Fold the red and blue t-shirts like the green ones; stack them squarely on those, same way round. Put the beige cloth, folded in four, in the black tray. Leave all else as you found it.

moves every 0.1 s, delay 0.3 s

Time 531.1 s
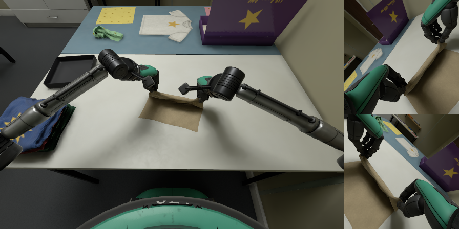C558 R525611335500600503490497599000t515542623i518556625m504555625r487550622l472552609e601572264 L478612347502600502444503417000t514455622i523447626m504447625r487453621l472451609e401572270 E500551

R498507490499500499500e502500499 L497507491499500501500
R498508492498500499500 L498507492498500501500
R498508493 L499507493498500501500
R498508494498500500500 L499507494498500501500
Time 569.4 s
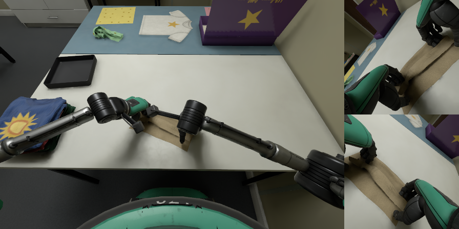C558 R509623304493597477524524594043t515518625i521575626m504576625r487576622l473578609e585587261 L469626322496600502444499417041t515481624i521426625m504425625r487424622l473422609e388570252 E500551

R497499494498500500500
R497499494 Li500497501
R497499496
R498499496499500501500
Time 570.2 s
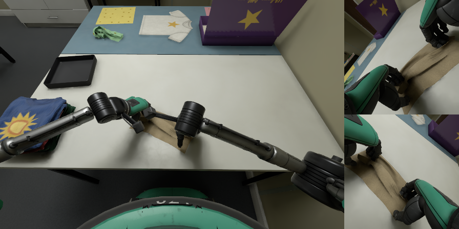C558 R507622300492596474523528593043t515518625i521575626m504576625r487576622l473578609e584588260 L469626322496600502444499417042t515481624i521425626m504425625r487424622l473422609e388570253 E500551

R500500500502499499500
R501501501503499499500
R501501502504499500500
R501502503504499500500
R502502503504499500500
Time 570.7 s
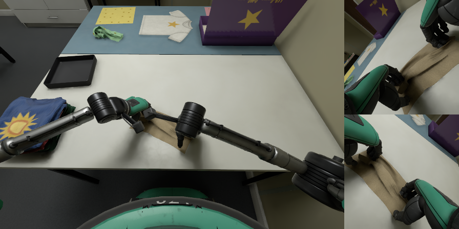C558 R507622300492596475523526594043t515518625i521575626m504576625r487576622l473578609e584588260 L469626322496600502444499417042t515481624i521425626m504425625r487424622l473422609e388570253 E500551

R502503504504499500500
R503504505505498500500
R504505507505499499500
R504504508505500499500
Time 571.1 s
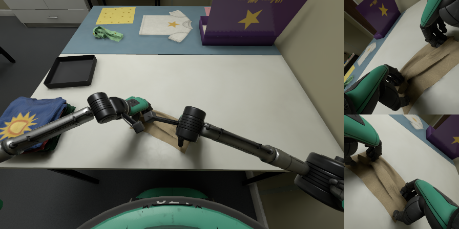C558 R507623301493598481521521596043t515518625i521575626m504576625r487576622l473578609e586587259 L469626322496600502444499417042t515481624i521425626m504425625r487424622l473422609e388570253 E500551

R505503509
R506503509502500499500
R507502509502500499500i500502500 Li501498500
R507502509m500500501
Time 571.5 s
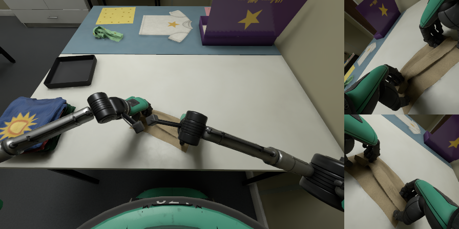C558 R509624304494599487520514597042t515518625i521574626m504575625r487576622l473578609e587587259 L469626322496600502444499417042t515481624i521425626m504425625r487424622l473422609e388570253 E500551

R507502508501500500500i500503500
R506502507 Li500498500
Ri500503500m500502501
hold
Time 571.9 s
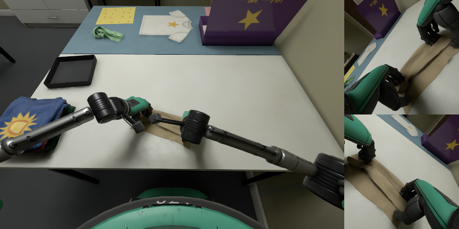C558 R511624307495599490520511597041t515518625i521573625m504575625r487576622l473578609e589586259 L469626322496600502444499417042t515481624i521424625m504425625r487424622l473422609e388570253 E500551

Ri501503500m500503501 Li500499500
Li499500500
hold
Rm500504501 L499501500
R501502500 L499500500499501500500
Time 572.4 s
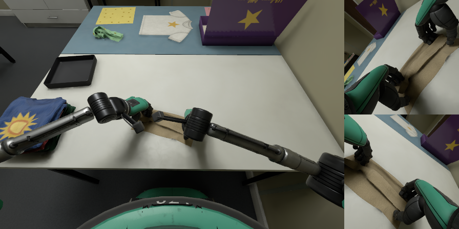C558 R512624309494599491520510597042t515518625i522576625m504574625r487576622l473578609e590585259 L469626322496600502444499417042t515481624i521424625m504425625r487424622l473422609e388570253 E500551

L498499499499502499500i500501500
Ri500500501m499504501 L498497499499502498500
R501502500i499500501 L498495499499503498500
L499495499499503498500
L499495499499503498500
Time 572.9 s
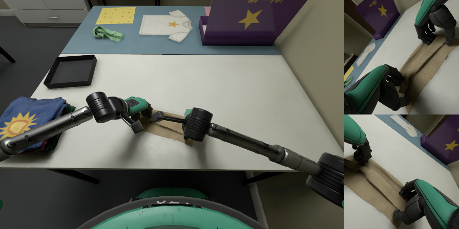C558 R512624309495599491520510597043t515518625i522576625m504575625r487576622l473578609e590585259 L469625321497600501442499418042t515481624i521424625m504425625r487424622l473422609e387569252 E500551

L500495499499502498500
hold
Rm500502501 L500498500500501499500
Ri500500499
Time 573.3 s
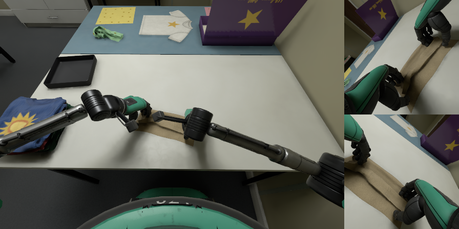C558 R512624309494599491520510597043t515518625i521576626m504576625r487576622l473578609e590585259 L468624320499600500439500421042t515481624i521424625m504425625r487424622l473422609e385568252 E500551

hold
hold
Rm500502501 L500498500500498500500t500498500i500502500m500503500r500503500l500503500
L499495501500496499500t500492500i500508500m500509500r500508500l500508500
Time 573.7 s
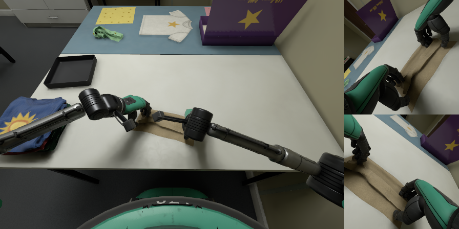C558 R512624309494599491520510597043t515518625i521575625m504576625r487576622l473578609e590585259 L468623320501600500438500421042t515481624i521424625m504425625r487424622l473422609e385567251 E500551

L498493501499494498500t500489500i500511500m500512500r500512500l500512500
L498493501499493497500t500492500i500508500m500504500r500507500l500507500
L498495500500492497500t501493499i500503499m500502499r500505500l500505500
L498497500500492497500t500501500i500501500m500503500
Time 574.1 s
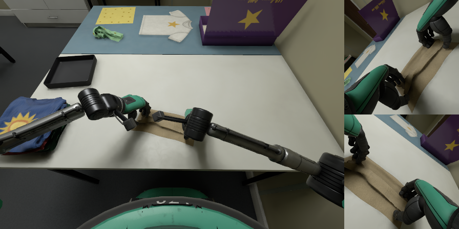C558 R512624309495599491520510597043t515518625i521575625m504575625r487576622l473578609e590585259 L468622321502600500441501419032t515477624i521429625m504430626r487430622l473428609e385567251 E500551

L497499500500492497500t500501500m500501500r500502500l500502500
L497500500500491498500t501490497i500506499m500503499
L498500500500492498500t500499500i500501500m500502500
L498499500500493498500t500497500i500501500
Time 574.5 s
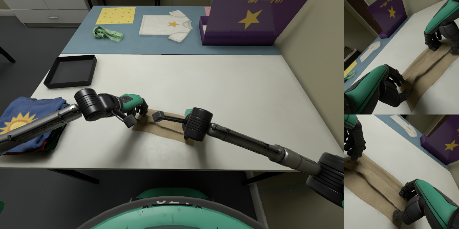C558 R512624309495599491520510597043t515518625i521575625m504575625r487576622l473578609e590585259 L467620321506600500452503412021t515471624i521435625m504436625r487437622l473435609e384567249 E500551

L498500500500494498500t501490497i500505498m500504499
L499501499500495498500t500502501i500499500m500501500
L499501500501497499500t500494498i500503499m500502499
L500502500t499507503i500497502m500498501
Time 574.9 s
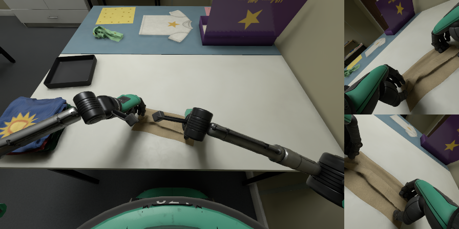C558 R512624309495599491520510597043t515518625i521575625m504575625r487576622l473578609e590585259 L466620321509600501460504408015t516467623i521437625m504438625r487437622l473435609e383567248 E500551

L500504500t500499500i500499500m501500500
L500506500t500494498i500502499m500501499
L500506500t500503501i500500501m500499501
Rm499502501 L500506500m500498501
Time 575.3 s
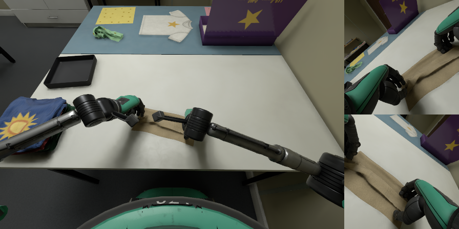C558 R512624309495599491520510597043t515518625i521575625m504575625r487576622l473578609e590585259 L466620321510599502464506407011t515465623i521439625m504439625r487437622l473435609e383568247 E500551

L501506500i500498501m500498501
L500505500
L500504500
L500504500
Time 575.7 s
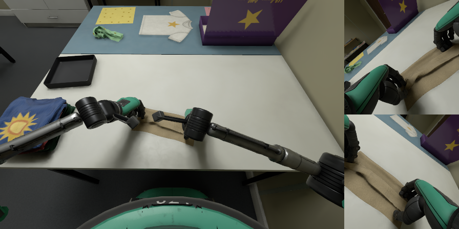C558 R512624309495599491520510597043t515518625i521575625m504575625r487576622l473578609e590585259 L466623321510599502464506407014t515467624i521438626m504438625r487437622l473435609e384568246 E500551

Rm500502501
hold
hold
Ri500493501
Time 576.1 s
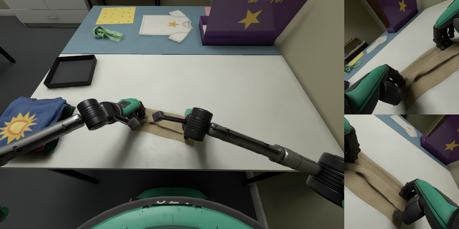C558 R512624309495599491520510597043t515518625i521575625m504575625r487576622l473578609e590585259 L466625321510599502464506407015t515468625i521438625m504438625r487437622l473435609e384569246 E500551

Ri501494501
Ri501494501
Ri500493500
Ri500492500m500502501
Ri499492499
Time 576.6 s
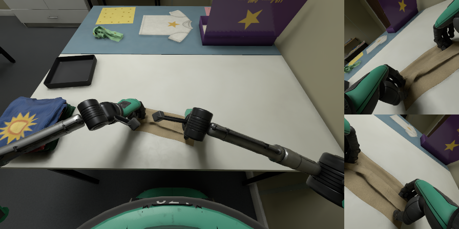C558 R512624309495599491520510597040t515518625i521570626m504575625r487576622l473578609e590585259 L466625321510599502464506407015t515468625i521438625m504438625r487437622l473435609e384569246 E500551

Ri500495499
Rm500502501
Ri500499500
hold
